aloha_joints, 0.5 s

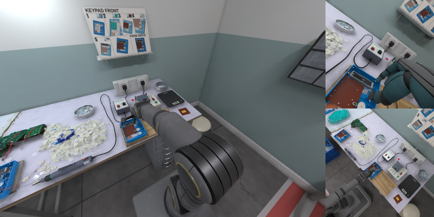R joints 13 -10 16 124 6 21 12, 477 55 118, 14 17 -97, 98 -15 12, 13, tips 12 21 104, 13 58 105, 5 36 62. Torso joints 339. Base. Head -29 41. Camera 13 118 580, 66 -37 -65, -49 -87 0
[0.220, -0.180, 0.286, 2.169, 0.110, 0.363, 0.205, 0.16, 0.012, 0.021, 0.104, 0.013, 0.058, 0.105, 0.005, 0.036, 0.062, 0.339, 0.000, 0.000, 0.000, -0.507, 0.715]

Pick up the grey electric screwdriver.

[0.088, -0.082, 0.094, 2.041, 0.525, 0.564, -0.226, 0.17, 0.012, 0.021, 0.104, 0.013, 0.058, 0.105, 0.005, 0.036, 0.062, 0.339, 0.000, 0.000, 0.000, -0.506, 0.715]
